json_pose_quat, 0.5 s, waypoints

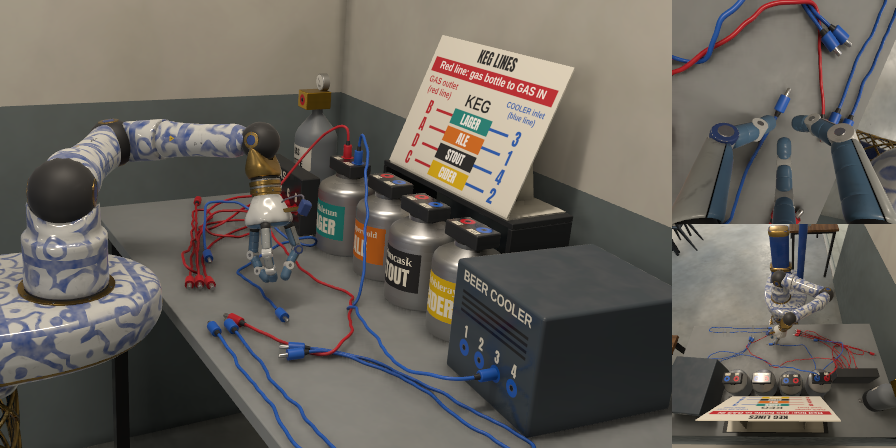R 433 -33 839, -3 -40 -92, -100 7 0, 22, tips 0 -19 147, 16 9 146, -17 10 147. Base. Camera -202 -1406 1478, 46 83 -33, 88 -46 6
{"arm": {"position": [0.433, -0.033, 0.839], "rotation": [0.149, 0.668, -0.716, 0.140], "gripper": 0.022, "thumb": [0.000, -0.019, 0.147], "index": [0.016, 0.009, 0.146], "middle": [-0.017, 0.010, 0.147]}, "base": [0.000, 0.000, 0.000]}

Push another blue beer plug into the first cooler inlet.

{"arm": {"position": [0.432, -0.034, 0.770], "rotation": [0.143, 0.676, -0.711, 0.134], "index": [0.016, 0.010, 0.147]}}
